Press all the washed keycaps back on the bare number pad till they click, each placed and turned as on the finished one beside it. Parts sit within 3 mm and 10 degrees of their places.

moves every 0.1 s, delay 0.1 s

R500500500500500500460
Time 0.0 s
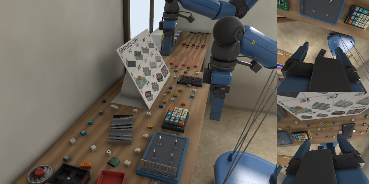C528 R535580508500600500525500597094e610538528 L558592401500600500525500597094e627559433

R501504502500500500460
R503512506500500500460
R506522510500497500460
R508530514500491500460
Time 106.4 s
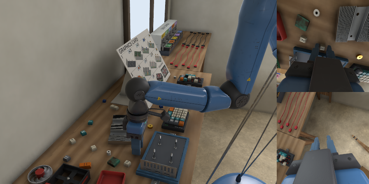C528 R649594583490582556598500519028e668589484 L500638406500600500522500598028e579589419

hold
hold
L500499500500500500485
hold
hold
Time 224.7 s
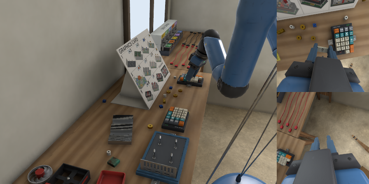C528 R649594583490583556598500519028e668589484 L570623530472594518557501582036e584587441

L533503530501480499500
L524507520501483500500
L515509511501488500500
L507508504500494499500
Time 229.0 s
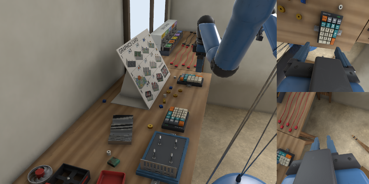C528 R649594583490582556598500519028e668589484 L580614542500600501532499595094e582578464

L500499511
L500499505
hold
L500500500
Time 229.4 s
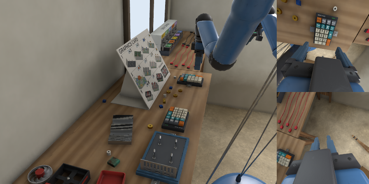C528 R649594583490582556598500519028e668589484 L580614545500600500532500595094e582576468

hold
hold
hold
hold
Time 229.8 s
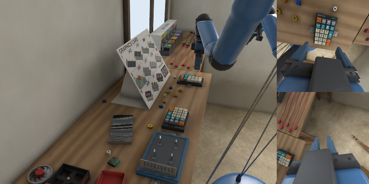C528 R649594583490583555598500519028e668589484 L580614545500600500532500595094e582576468

hold
hold
hold
hold
hold
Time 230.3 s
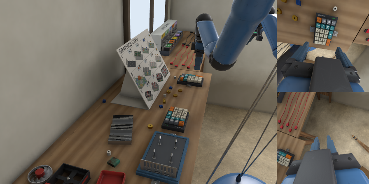C528 R649594583490582556598500519028e668589484 L580614545500600500532500595094e582576468

hold
hold
hold
hold
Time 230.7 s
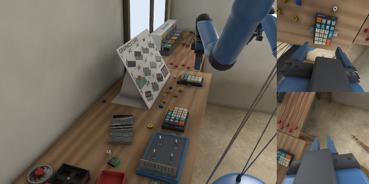C528 R649594583490582556598500519028e668589484 L580614545500600500532500595094e582576468

hold
hold
hold
hold
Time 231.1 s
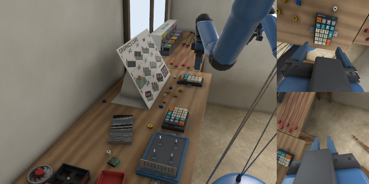C528 R649594583490582556598500519028e668589484 L580614545500600500532500595094e582576468

done
